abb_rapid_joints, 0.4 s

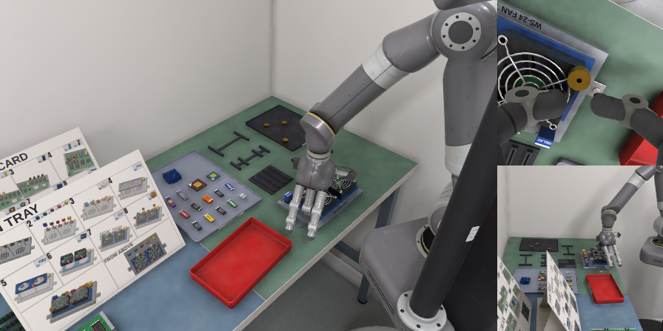R joints -35 9 -2 136 -10 41 -118, 362 197 71, 0 0 -100, -77 64 0, 20, tips 0 -24 158, 30 124 157, 0 19 159, -30 124 157. Torso joints 737. Base. Camera -386 576 885, 75 -19 -63, -27 -96 -3
MoveAbsJ [-35.2,9.5,-2.2,135.6,-10.0,40.5,-118.1], vmax, fine, tool0;
g_MoveTo 19.8;
Set_thumb [0.0,-23.8,158.0];
Set_index [30.3,124.5,156.9];
Set_middle [0.0,19.3,159.2];
Set_ring [-30.3,124.3,157.2];
Set_torso [736.6];
Set_base [0.0,0.0,0.0];

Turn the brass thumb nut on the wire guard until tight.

MoveAbsJ [-36.3,5.3,-1.2,141.3,-9.9,38.6,-115.2], vmax, fine, tool0;
g_MoveTo 21.5;
Set_thumb [0.0,-22.9,157.6];
Set_index [30.3,123.9,157.5];
Set_middle [0.0,21.3,160.2];
Set_ring [-30.3,124.3,157.3];
Set_base [0.2,0.0,0.0];
